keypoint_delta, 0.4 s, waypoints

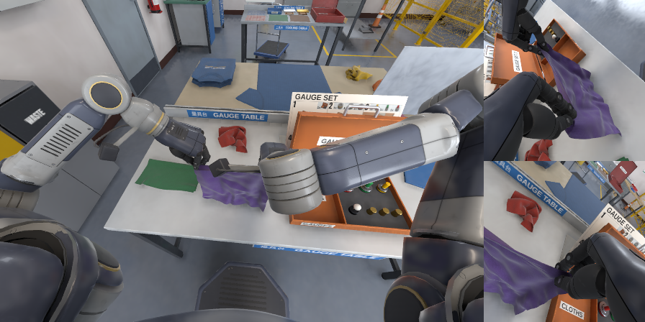R 63 374 252, 2 99 13, 11 -13 98, 0, tips 16 43 124, 27 51 126, 3 46 123, -10 43 56, -22 42 51. L -127 374 280, 2 99 13, -99 0 15, 0, tips 14 -44 124, 24 -48 125, 6 -52 125, -10 -43 56, -22 -42 51. Base. Head 5 52. Camera 607, 0 79 61, 100 0 0

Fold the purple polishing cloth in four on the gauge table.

R505521521497502490498502499t502523489i493486494m502492495r500500500l500500500 L504523519497501495497501496t506467481i494517491m498517490r500500500l500500500 B500500500
